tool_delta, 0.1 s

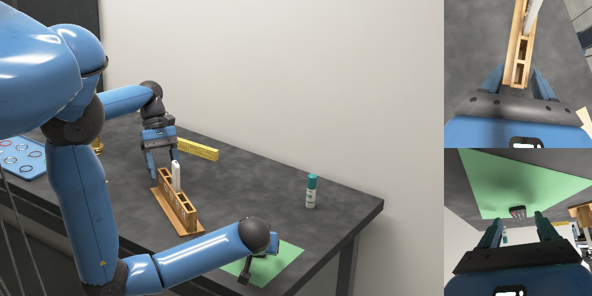R 106 1033 1460, 12 66 74, -99 0 16, 68. L -140 1008 1766, 21 83 -52, -92 0 -38, 60. Camera 1073, 1 47 89, 100 -2 0

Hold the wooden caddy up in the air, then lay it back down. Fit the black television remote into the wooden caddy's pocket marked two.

R501501521500500500500 L500501526500500500500
